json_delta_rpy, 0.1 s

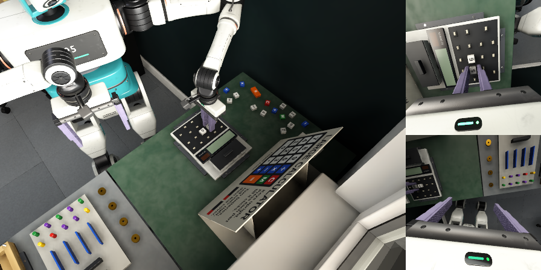R 373 8 254, 0 0 -100, 0 -100 0, 128. L 346 351 35, 0 0 -100, -95 -30 0, 23. Base. Camera 874 121 905, -49 19 -85, 41 91 -3

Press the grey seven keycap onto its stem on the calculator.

{"left": {"position": {"x": -0.1, "y": 0.0, "z": 3.4}, "grip": 0.26}}
